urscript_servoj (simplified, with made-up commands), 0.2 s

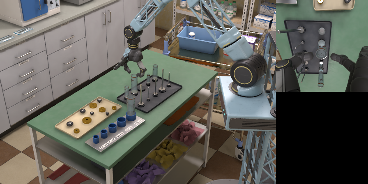R joints 32 41 -2 99 2 39 2, 637 -378 146, 0 0 -100, 80 -60 0, 50, tips 0 -38 159, 30 123 159, 0 36 162, -30 123 159. Torso joints 626. Camera 464 1643 1300, 6 -84 -53, -100 -7 0
servoj([0.5596, 0.7228, -0.0289, 1.7297, 0.0306, 0.6894, 0.0396])
rq_move(170)
set_thumb([0.000, -0.038, 0.159])
set_index([0.030, 0.123, 0.159])
set_middle([0.000, 0.036, 0.162])
set_ring([-0.030, 0.123, 0.159])
set_torso([0.626])

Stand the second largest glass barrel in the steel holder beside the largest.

servoj([0.5598, 0.7335, -0.0286, 1.7301, 0.0315, 0.6765, 0.0390])
set_thumb([0.000, -0.038, 0.160])
set_index([0.030, 0.125, 0.157])
set_middle([0.000, 0.037, 0.162])
set_ring([-0.030, 0.125, 0.157])
